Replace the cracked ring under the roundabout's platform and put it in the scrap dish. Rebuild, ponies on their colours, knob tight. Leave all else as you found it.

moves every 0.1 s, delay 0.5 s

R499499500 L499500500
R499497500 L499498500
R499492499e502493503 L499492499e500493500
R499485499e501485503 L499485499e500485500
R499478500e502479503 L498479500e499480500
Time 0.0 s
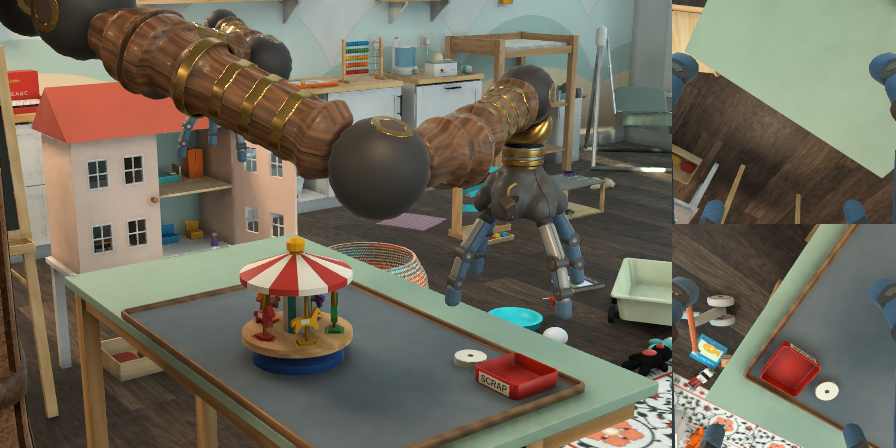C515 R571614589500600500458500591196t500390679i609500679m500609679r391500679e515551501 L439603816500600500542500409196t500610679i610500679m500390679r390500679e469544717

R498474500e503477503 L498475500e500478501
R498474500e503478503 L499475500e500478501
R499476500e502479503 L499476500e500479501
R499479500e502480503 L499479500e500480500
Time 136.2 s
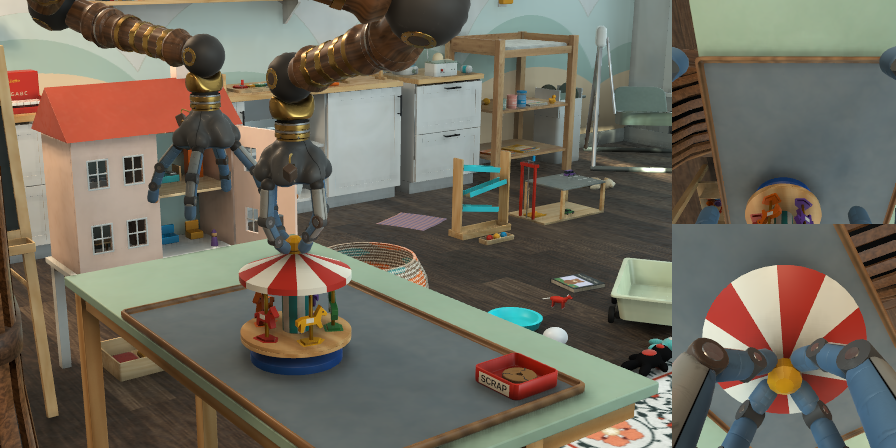C515 R486614650500600499444501583026t500478677i523499677m499523677r478499676e531515561 L441611715500600500518500598196t500617675i617500675m500383675r383500675e355518769

R498499501500553500500e480534491
R498499501501553500500
R498500500501553499500e476535493
R499500500500554499500
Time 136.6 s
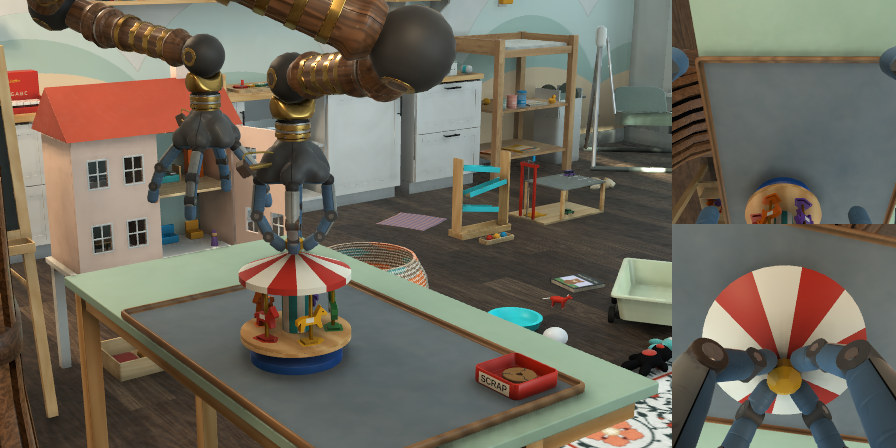C515 R486614650500600499520501598026t500478677i523499677m499523677r478499676e525530555 L441611715500600500518500598196t500617675i617500675m500383675r383500675e355518769

R499500501500555500500t500511494i482501490m503483491r518502490e470536497
R499500501501556499500
R499500501501556499500e464536500
R499500500500557499500
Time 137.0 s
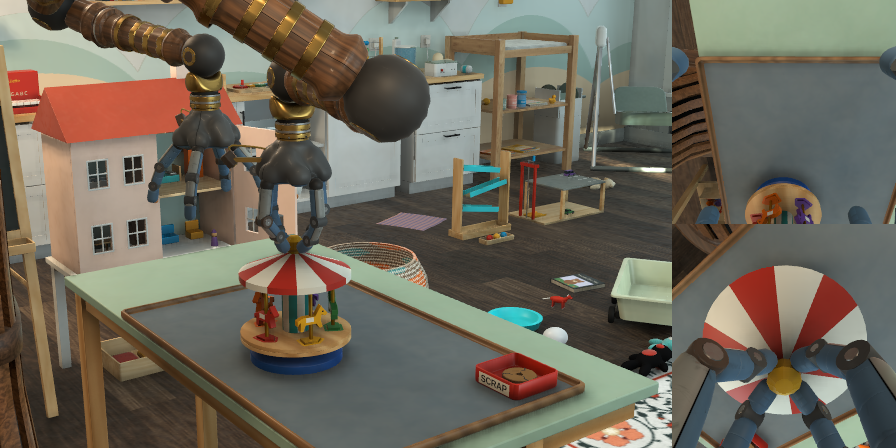C515 R486614650500600499585501552026t500478677i523500677m499523677r478499676e516545550 L441611715500600500518500598196t500617675i617500675m500383675r383500675e355518769

R500500500500558499500e459534506
R500500500500558499500
R500500500500553499500t500507496i487500493m501487493r513500493e459527510
R500500500500533499500t500502499i496500498m500496498r504500498
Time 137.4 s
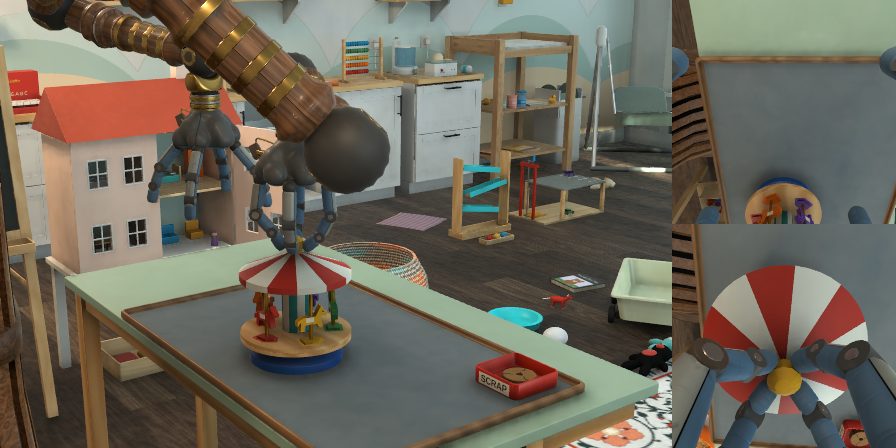C515 R486614650499600500596500471026t500478677i523500677m499523677r478500676e501561549 L441611715500600500518500598196t500617675i617500675m500383675r383500675e355518769

R500499500500512499500t500499500i501500500m500500499r499500500
Rt500498500i501500500m500501500
Rt500498500i502500500r499499500
Rt500497500i502500500m500501500r498499500
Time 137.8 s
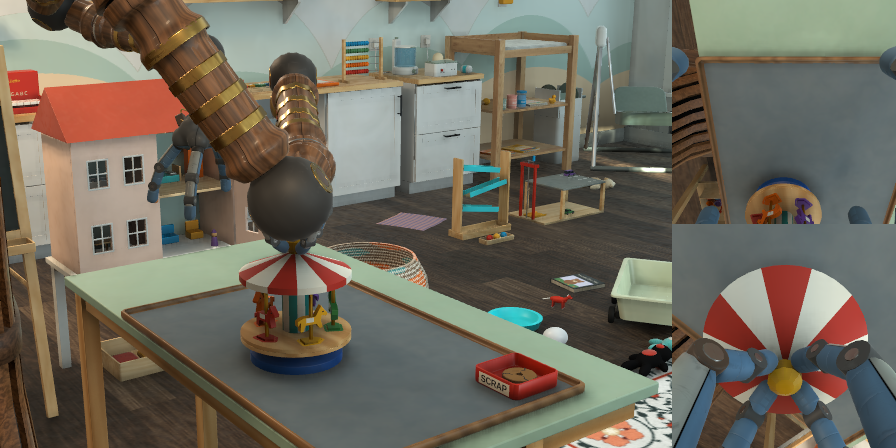C515 R486614650499600500539500408026t500479676i523500677m499524678r478501676e482576551 L441611715500600500518500598196t500617675i617500675m500383675r383500675e356518769

R499500499t500493501i507500500m501506500r493499500
Rt500492502i508499501m501508500r491499501
Rt500493501
R500499498500494500500t500496501i504500501
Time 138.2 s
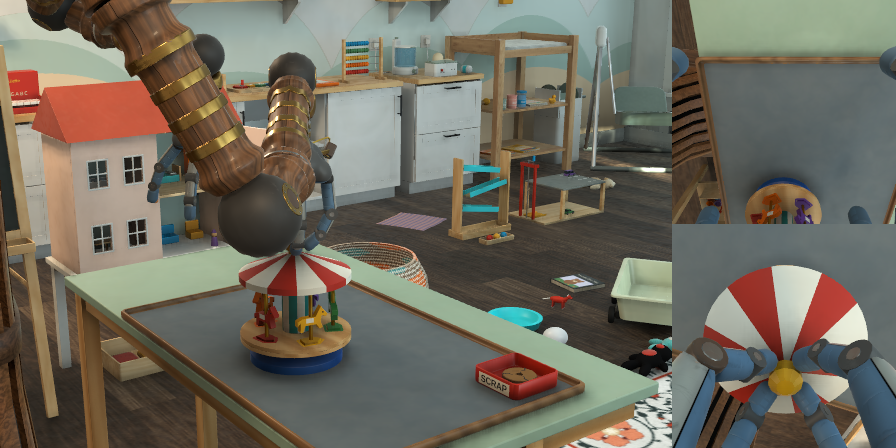C515 R486614650499600499519500402030t500477676i524501678m499527678r475501677e480577552 L441611715500600500518500598196t500617675i617500675m500383675r383500675e356518769

R500499498500473500500m501501501r499500501e524486495
R499499499500452500500t500499501e541473493
R500500498500443500500i501500500e547467493
R500500498501441501500
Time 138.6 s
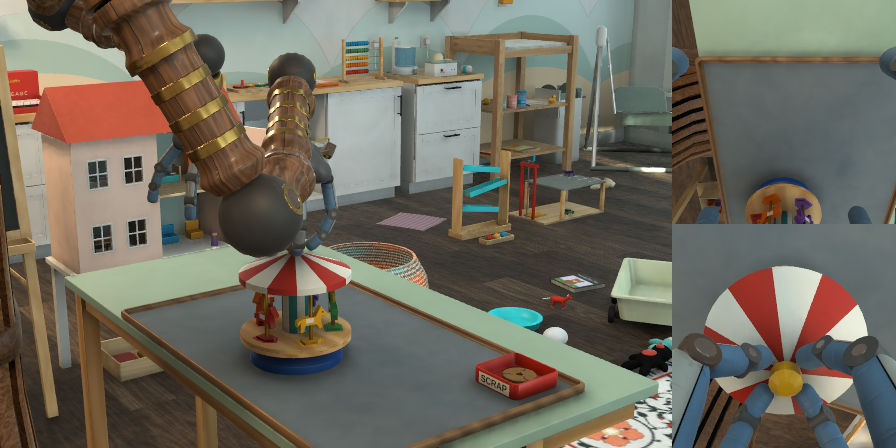C515 R486614650500600499520500402044t500469678i531500678m499532678r468500678e480577552 L441611715500600500518500598196t500617675i617500675m500383675r383500675e356518769

R499499499500441501500e542463498
R499498499500442501500
R499499498500443501500e536461503
R499499498500444501500
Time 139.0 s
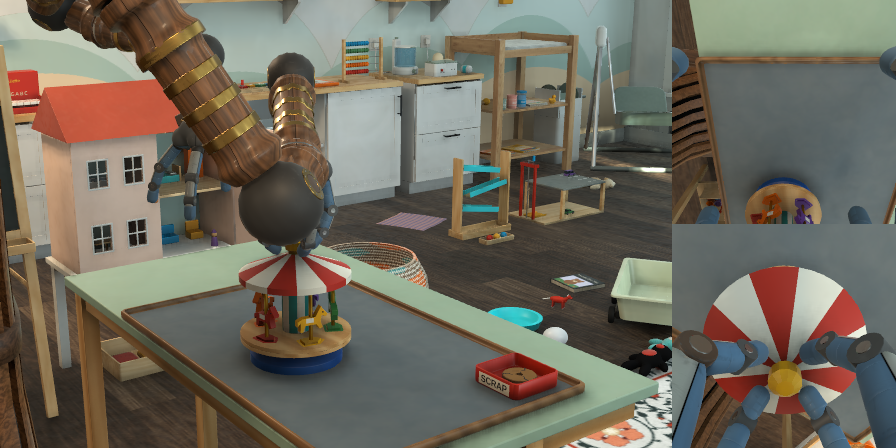C515 R486614650501600499564499424049t500466679i533500679m500535679r466500679e494567549 L441611715500600500518500598196t500617675i617500675m500383675r383500675e356518769

R499499499500445501500e529463507
R500499499500447501500
R500499499500448501500e522464509
R499499498500447501500
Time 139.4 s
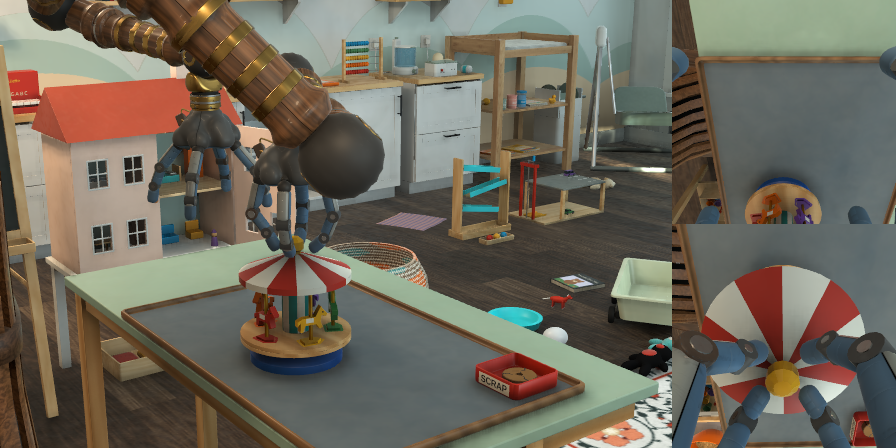C515 R486614650501600499600499502049t500466679i534500679m500535679r466500679e511551550 L441611715500600500518500598196t500617675i617500675m500383675r383500675e356518769

R499499498500447501500
R500499499500448501500e516467513
R500499499500448501500
R500499498500449501500e512468514
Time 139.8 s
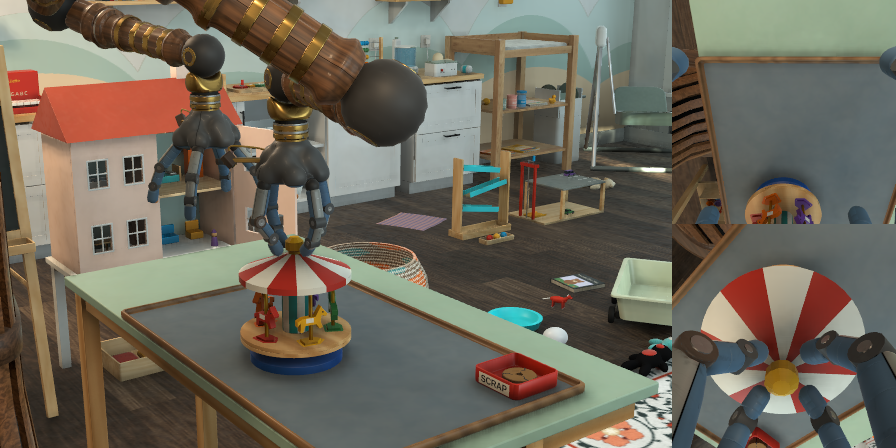C515 R486614650501600500565500576049t500466679i534500679m500535679r466500679e523535553 L441611715500600500518500598196t500617675i617500675m500383675r383500675e356518769

R499499498500449500500
R500499499500449500500
R499499499500450501500e507472516
R500499499500450501500
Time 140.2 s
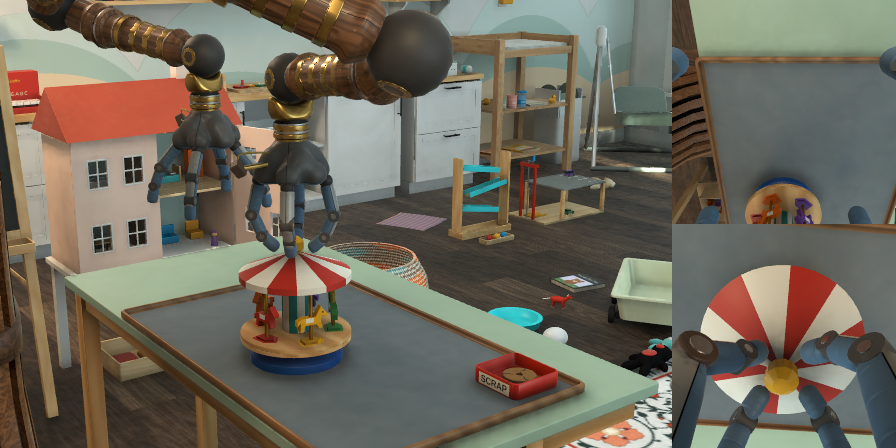C515 R486614650500600500490500599049t500466679i534500679m500535679r466500679e530520559 L441611715500600500518500598196t500617675i617500675m500383675r383500675e355518769

R500499499500450500500
R499500498500450500500t500506500i495500500m500494500r505500500e503474518
R499499499500449501500t500512500i490500500m500488500r511500500
R500499499500456501500t500508500i492500500m500491499r508500500
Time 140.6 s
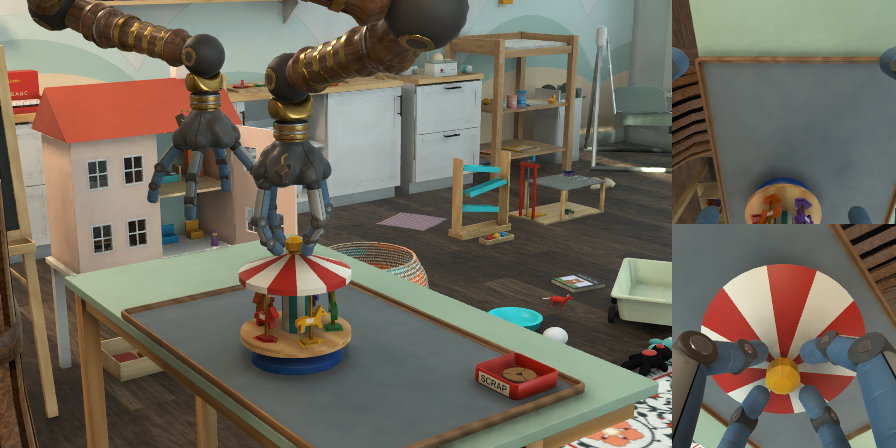C515 R486614650500600500422500563049t500466679i534500679m500535679r466500679e534507565 L441611715500600500518500598196t500617675i617500675m500383675r383500675e355518769

R500499498500476500500t500505497i493500497m500492496r508500497
R499499498501493500500t500501500i498500500m500497500r503500500
Rt500504499i496500499m500496499r504500499
Rt500509496i488500495m500488495r511500495
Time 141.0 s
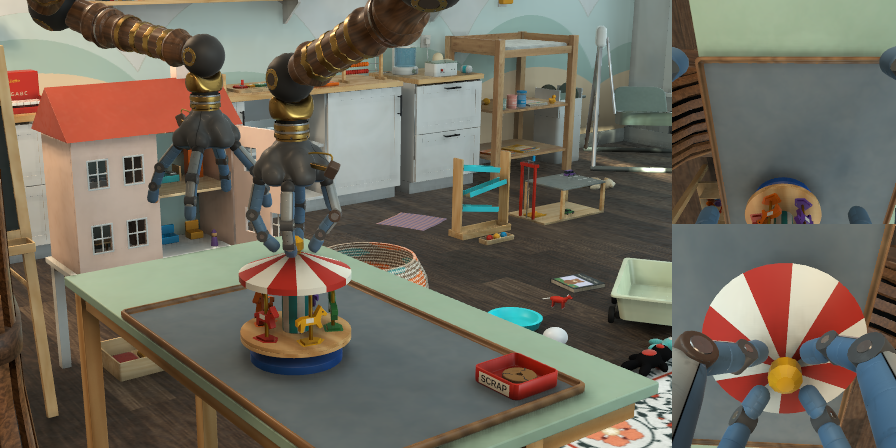C515 R486615650500600499400500491043t500469679i532500679m500532679r468500679e535495573 L441611715500600500518500598196t500617675i617500675m500383675r383500675e356518769

R499499499500507500500t500513493i482500490m500483490r516500491
R499500499500525500500t500510495i487500493m500487493r511500494e499511495
R499499499500542500500t500510495i486500493m500486493r512500494
R499499499500549500500t500512494i483501491m499484491r514499492
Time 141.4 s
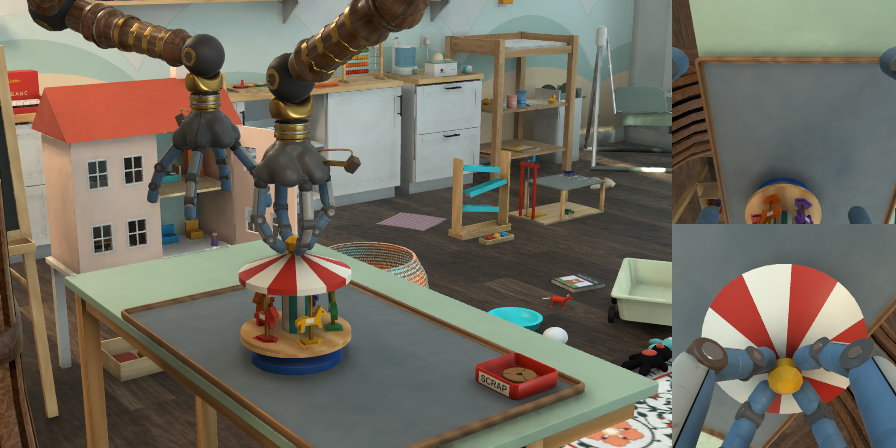C515 R486614650500600500408500460029t500476679i526500679m500524679r476500678e535493574 L441611715500600500518500598196t500617675i617500675m500383675r383500675e356518769

R499499499500551500500t500514493i481501490m499481490r517499491e496526487
R499499499500551500500r516499491
R499499499500551499500
R498499499500551499500m499482490e493528486
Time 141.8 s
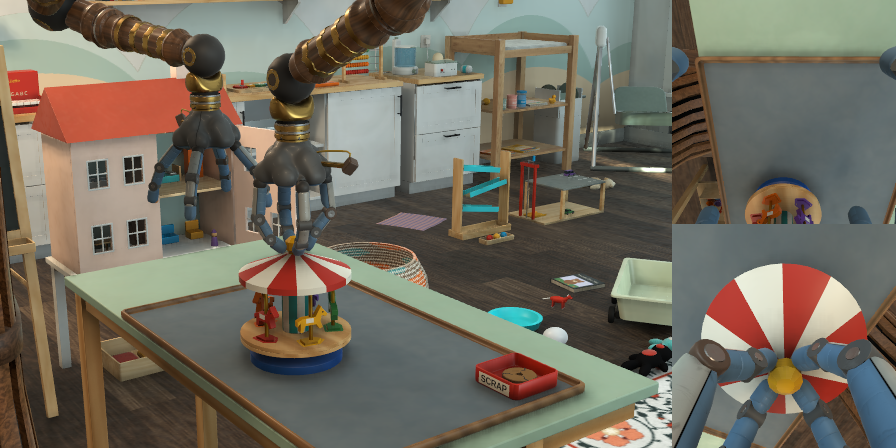C515 R486614650500600500401500485026t500477678i524500678m501523678r479501677e535497571 L441611715500600500518500598196t500617675i617500675m500383675r383500675e355518769

R498499499500552500500
R498499499500553500500t500513493i483502491m499483491r515499492
R498499499501553500500e488531487
R498499500501553499500
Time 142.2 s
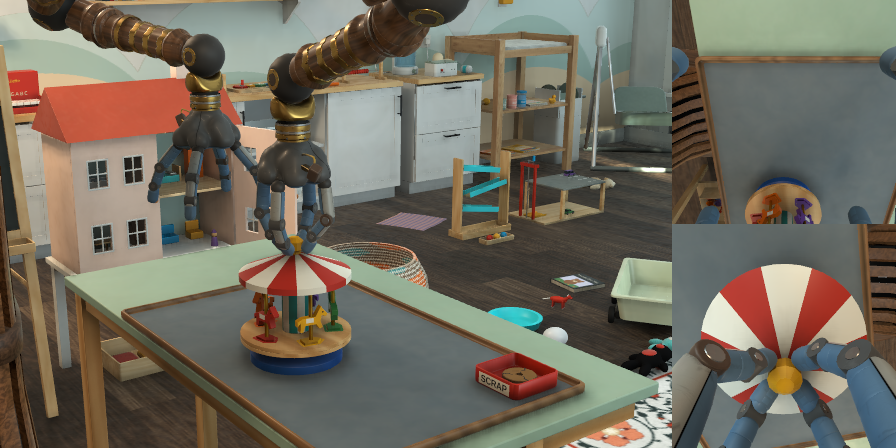C515 R486615650500600499418500558025t500477678i524499678m501522678r479500677e533509564 L441611715500600500518500598196t500617675i617500675m500383675r383500675e355518769

R498499500500553499500
R498499500500553500500m500484491r515499492e482534489
R498499500501553500500i485501492
R499499500501553499500e479534491
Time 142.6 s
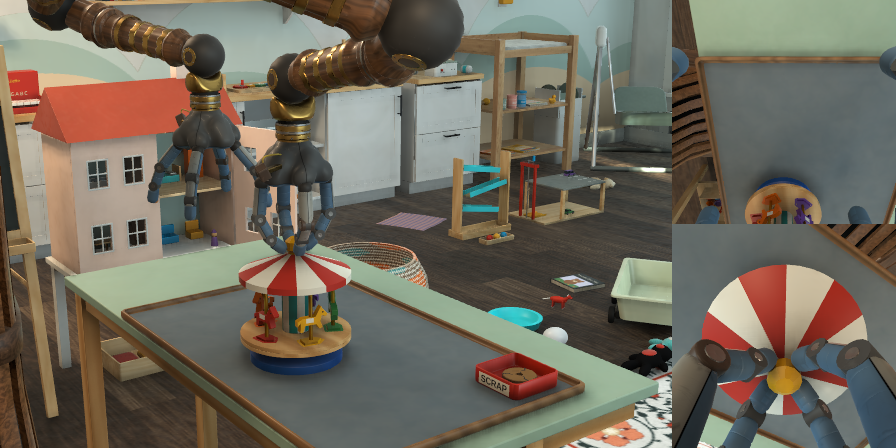C515 R486615650500600499484501599026t500477678i524500678m500522678r479500677e529523557 L441611715500600500518500598196t500617675i617500675m500383675r383500675e355518769

R498499500500553499500
R499499500500553500500e474535494
R499499500501552500500
R499500500501547499500e473530497
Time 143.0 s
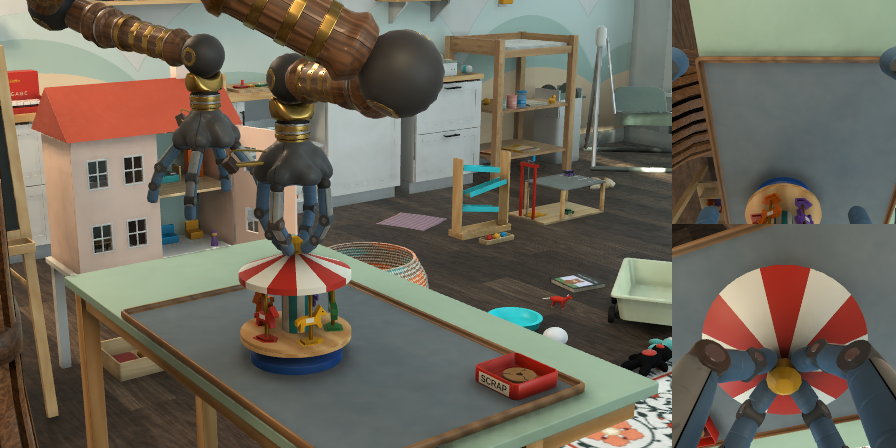C515 R486615650500600499560501580026t500477678i523500678m500522678r478500677e521537552 L441611715500600500518500598196t500617675i617500675m500383675r383500675e355518769

R499499500500541499500e484518501
R499499500500538499500e492509502
R499499500500538499500e487513501
R500499500500538499500
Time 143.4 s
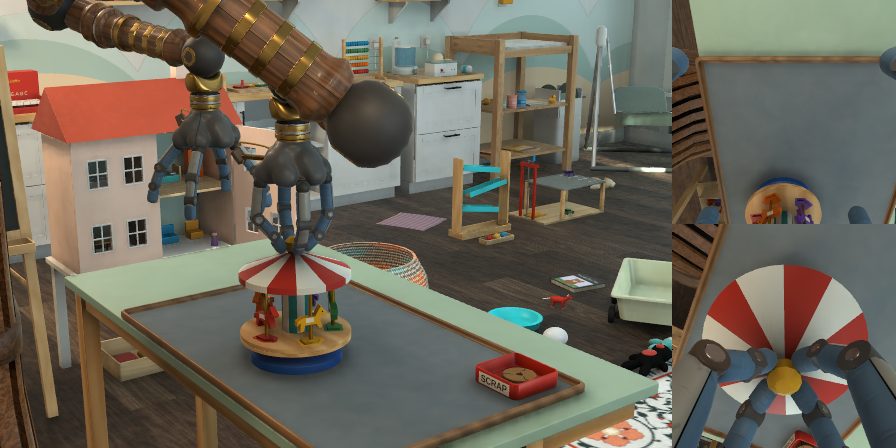C515 R486615650499600499599501512026t500477678i523500678m499522678r478500677e510553549 L441611715500600500518500598196t500617675i617500675m500383675r383500675e355518769

R500499500501538499500i484500491m501482490r516498491e475522502
R499499500501538499500
R500499500500536499500
R500499500500523500500e484512505
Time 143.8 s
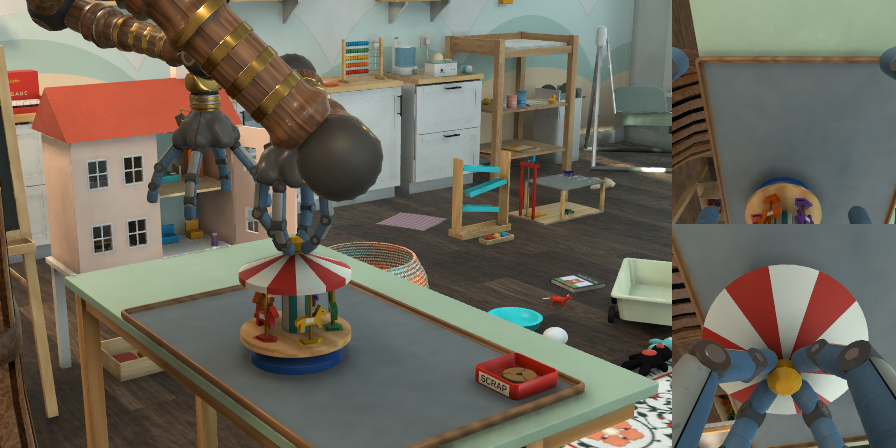C515 R486615650500600499587500451026t500478678i523500677m500523678r478500677e503560549 L441611715500600500518500598196t500617675i617500675m500383675r383500675e355518769

R500499500500509500500i484503492m497482490r516495491
hold
hold
R500499499500500500500i484504492m497481490r516494491
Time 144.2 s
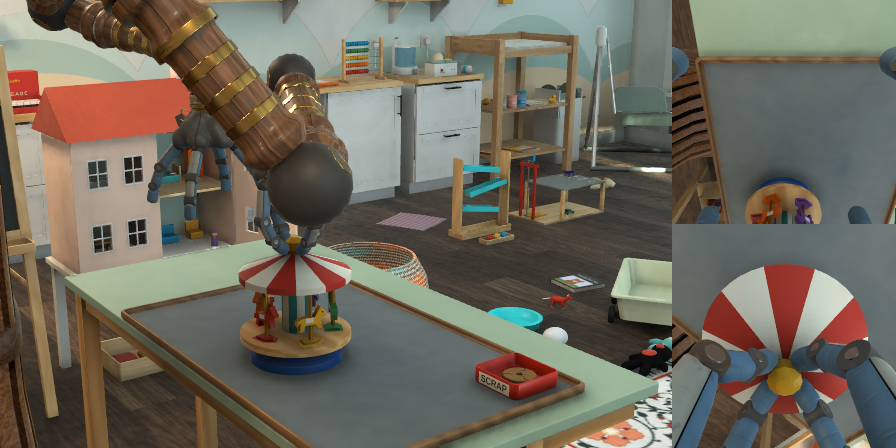C515 R486615650500600500547500412025t500478678i523499677m502523678r478502677e491570549 L441611715500600500518500598196t500617675i617500675m500383675r383500675e356518769

hold
hold
hold
Ri484505492m496481490r516494491
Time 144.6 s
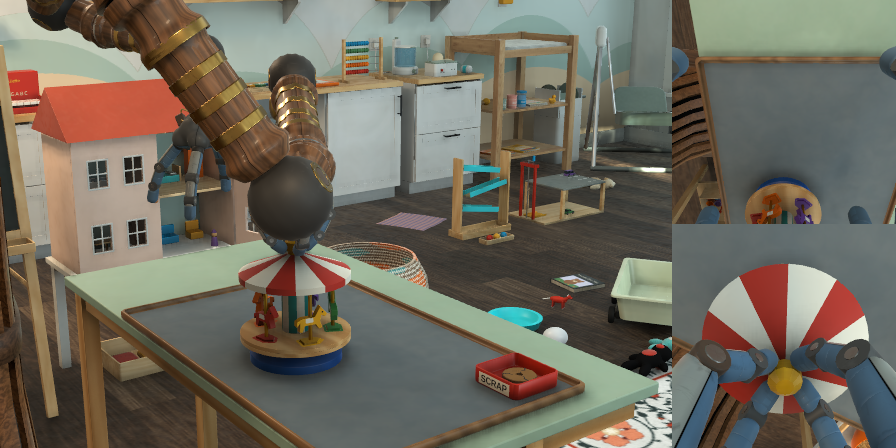C515 R486615650499600499534499406025t500478678i523499677m502523678r478502677e490571550 L441611715500600500518500598196t500617675i617500675m500383675r383500675e356518769

hold
R499499499500500500500
hold
Rt500510495i488503494m498486492r513496493
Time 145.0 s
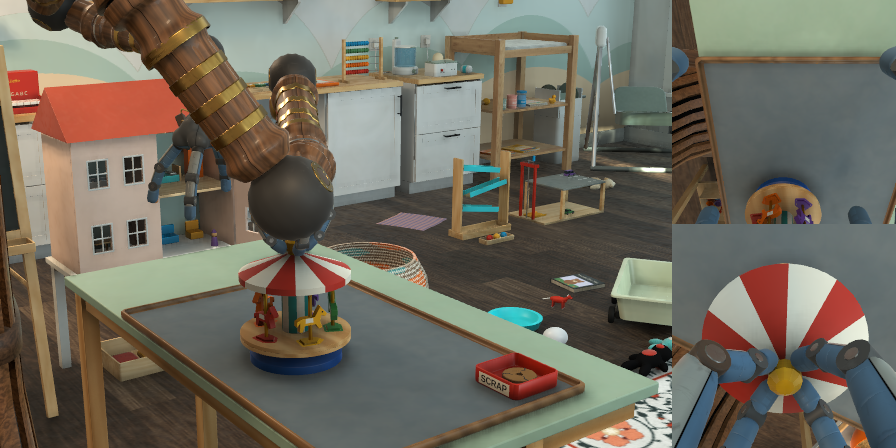C515 R486615650499600499535499406025t500478678i523499678m501523678r478501677e490571550 L441611715500600500518500598196t500617675i617500675m500383675r383500675e356518769

R500499499501501499500t500503499i496501498m499495498r504499498
R500499500t500499500i501500500m500501500r499500500
Rt500499500m500501500r499500500
Rt500498500i502500500m500501500r499500500
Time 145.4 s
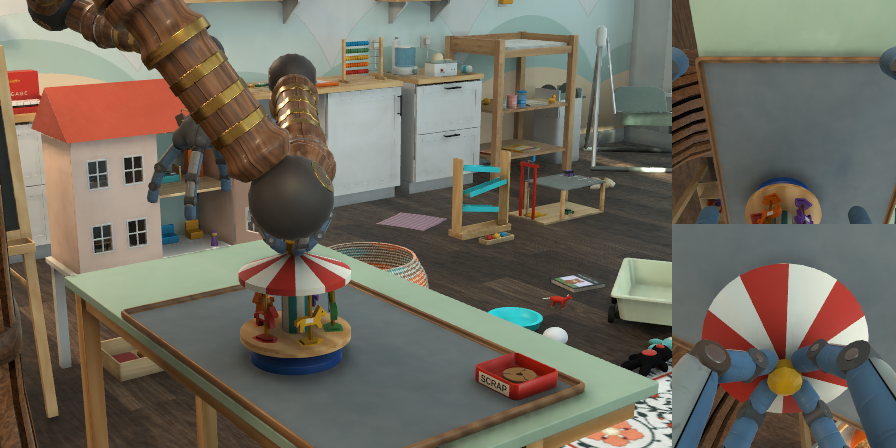C515 R486615650499600499535499406025t500478678i523500678m500523678r478500677e490571550 L441611715500600500518500598196t500617675i617500675m500383675r383500675e356518769

Rt500497500i502500500m500501500r499500500
R499498499t500494500i506500500m500505500r495499500
R499492499t500488500i512500500m500512499r487499500
R500485497t500484501i517500501m499517500r482499501
R505476491t500482500i519500501m499518500r480500500e508494499
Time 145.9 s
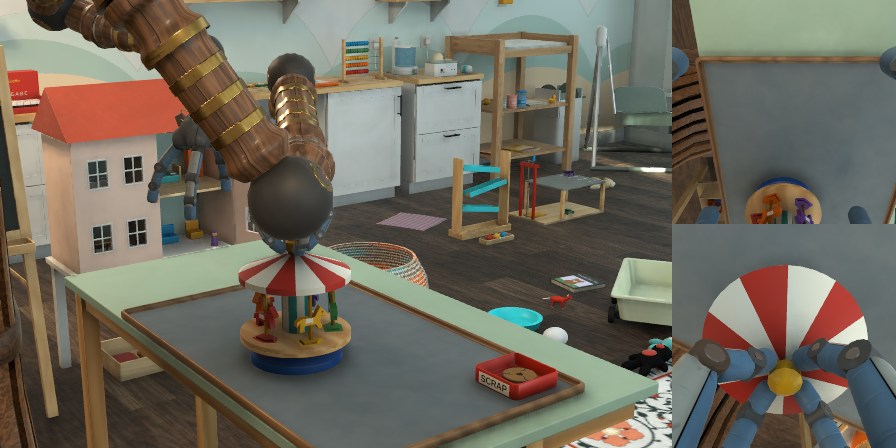C515 R486615650500600500534500406030t500477678i524500678m501526679r476501678e490571550 L441611715500600500518500598196t500617675i617500675m500383675r383500675e356518769

R511471482500499500500t500482501i519500501m500518501r481500501e511491492
R520480470500494500500t500482500i519500500m500518500r482500500e511489476
R526493460500486500500i512500500m500513500e511485461
R530499455500476500500i507500500e515477452
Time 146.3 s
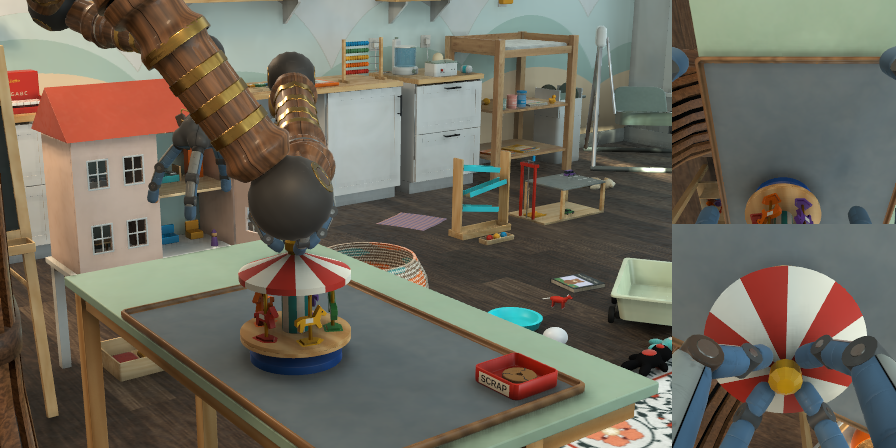C515 R486612650500600500534500406047t500467678i533500678m501533678r468500678e490571550 L441611715500600500518500598196t500617675i617500675m500383675r383500675e356518769

R530499454500468500500e519469450
R530499455499464501500e519465451
R529499456499463501500e516462453
R529499456500463500500e512460454
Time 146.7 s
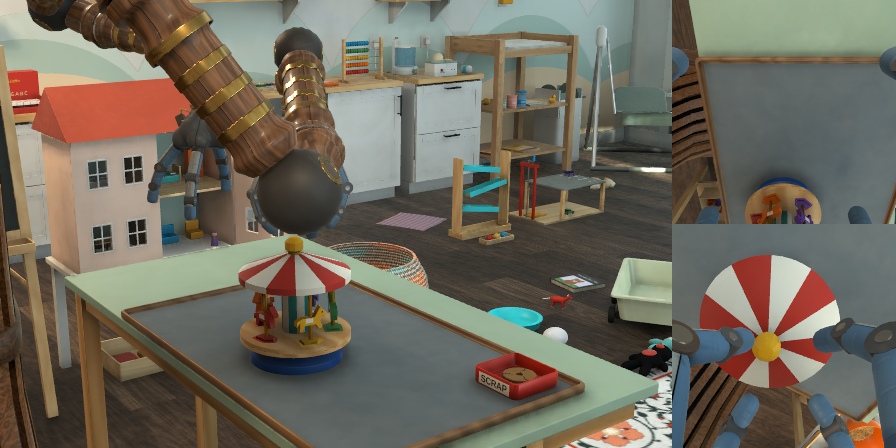C515 R493603641500600500541500409092t500444679i556500679m500555679r444500679e494566539 L441611715500600500518500598196t500617675i617500675m500383675r383500675e356518769

R529499456500463500500e508460455
R528499457499464501500e506461461
R526499461499466501500e505462467
R519499472500473500500e503471476
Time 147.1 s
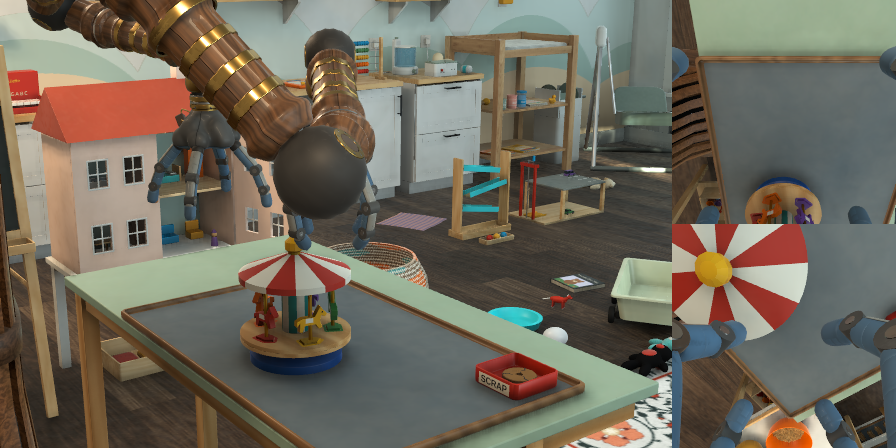C515 R506603621500600500579500439100t500440679i560500679m500560679r440500679e502551517 L441611715500600500518500598196t500617675i617500675m500383675r383500675e355518769

R511499483500482500500
R505499492500491500500
hold
hold
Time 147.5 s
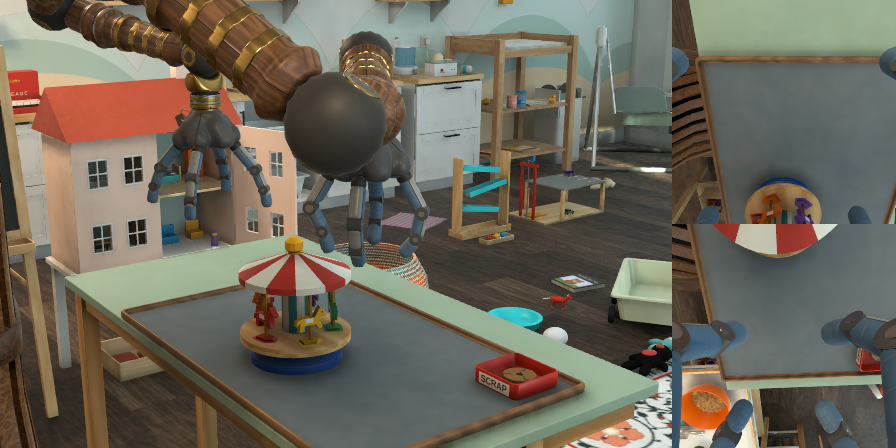C515 R519603603500600500600500491100t500440679i560500679m500560679r440500679e504533498 L441611715500600500518500598196t500617675i617500675m500383675r383500675e355518769

hold
R499500499
hold
hold
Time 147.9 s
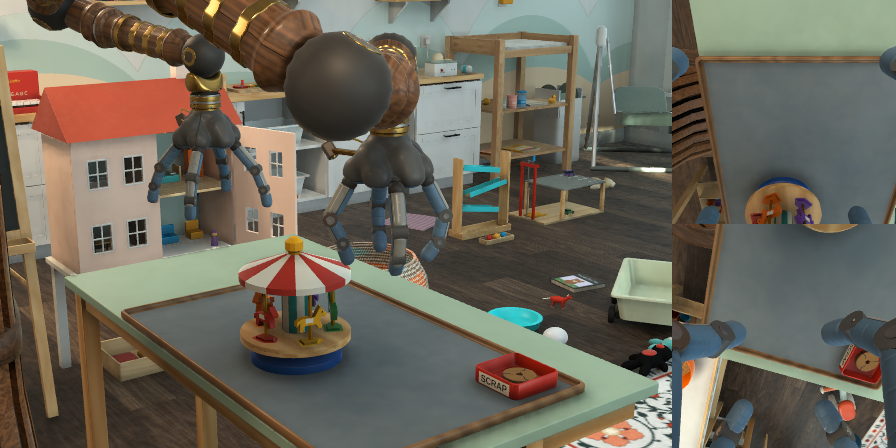C515 R524603596500600500599500515100t500440679i560500679m500560679r440500679e505528494 L441611715500600500518500598196t500617675i617500675m500383675r383500675e355518769

hold
hold
hold
hold
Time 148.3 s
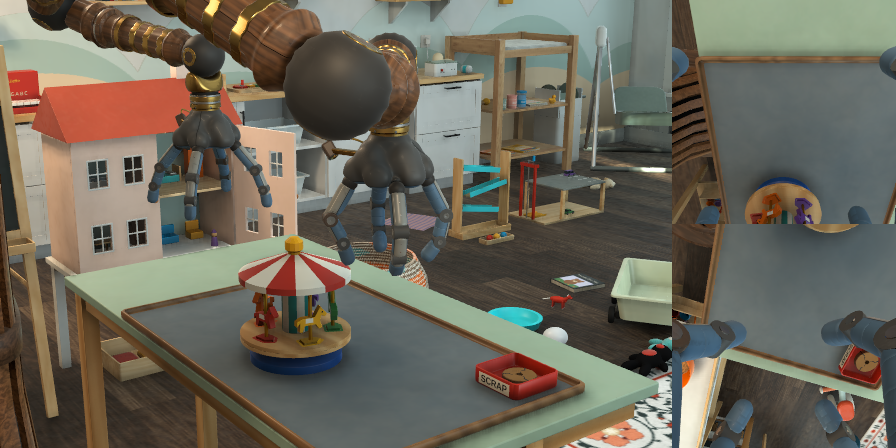C515 R524603596500600500599500515100t500440679i560500679m500560679r440500679e504529494 L441611715500600500518500598196t500617675i617500675m500383675r383500675e356518769

hold
hold
hold
hold
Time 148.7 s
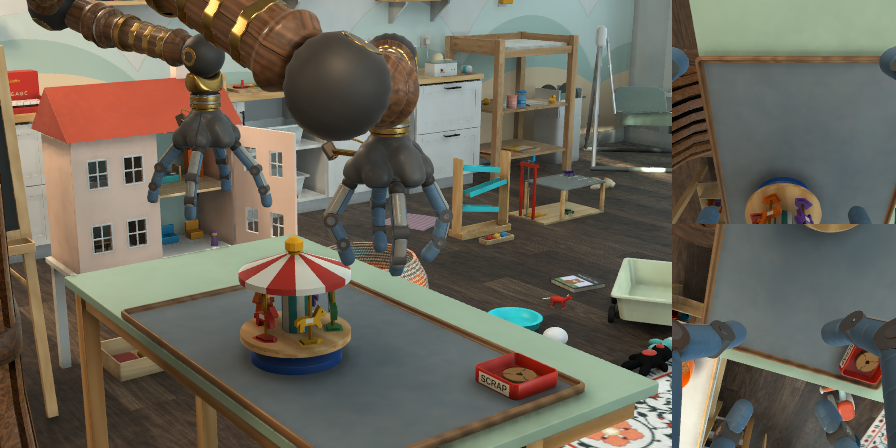C515 R524603596500600500599500514100t500440679i560500679m500560679r440500679e504529494 L441611715500600500518500598196t500617675i617500675m500383675r383500675e356518769

hold
hold
hold
hold
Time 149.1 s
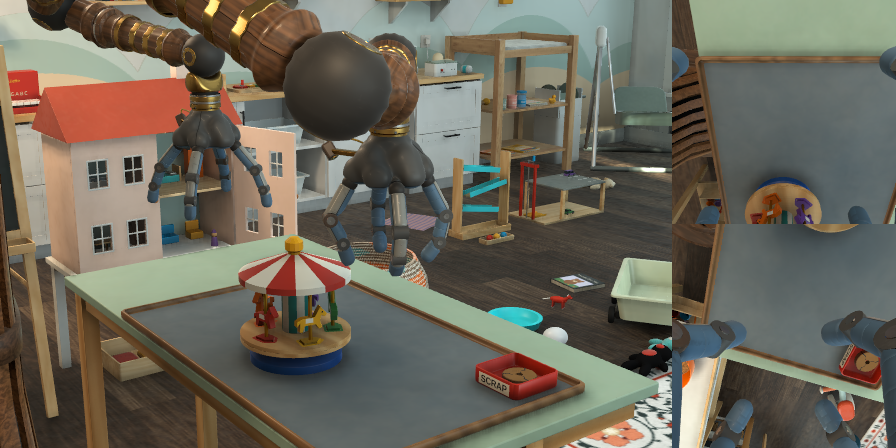C515 R524603596500600500599500514100t500440679i560500679m500560679r440500679e504529494 L441611715500600500518500598196t500617675i617500675m500383675r383500675e355518769

done
